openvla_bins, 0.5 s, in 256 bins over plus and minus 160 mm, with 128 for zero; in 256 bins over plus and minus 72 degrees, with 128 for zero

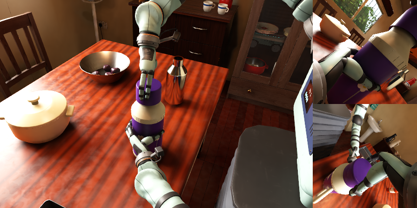R -23 -51 683, -4 78 63, -15 62 -77, 81, tips 13 -14 101, 17 91 104, 3 93 103. L -29 77 775, 42 -58 70, 91 29 -30, 81, tips 13 13 102, 19 -97 98, 4 -98 100. Base. Camera 674, 4 -78 -63

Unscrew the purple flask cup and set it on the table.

127 128 127 124 207 192 255 128 128 128 128 128 128 128 128 128 128 128 128 128 128 128 255 128 128 128 128 128 128 128 128 128 128 128 128
